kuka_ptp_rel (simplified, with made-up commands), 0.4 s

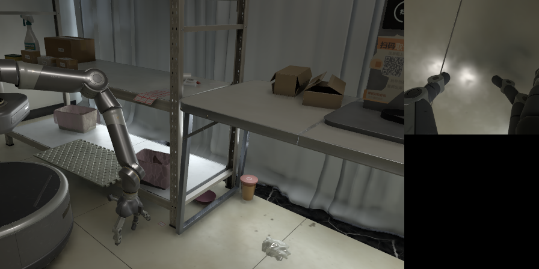R joints -27 95 -35 85 -87 -45 81, 522 -24 51, -12 0 -99, 54 84 -7, 90, tips 0 -59 177, 30 125 157, 0 54 178, -30 125 157. Torso joints 328. Camera 614 -1237 957, 17 92 -36, 99 -16 3

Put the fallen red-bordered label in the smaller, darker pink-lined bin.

PTP_REL {A1 -0.06, A2 -1.97, A3 2.61, A4 3.02, A5 8.73, A6 4.45, A7 -26.12}
GRIP(89.9)
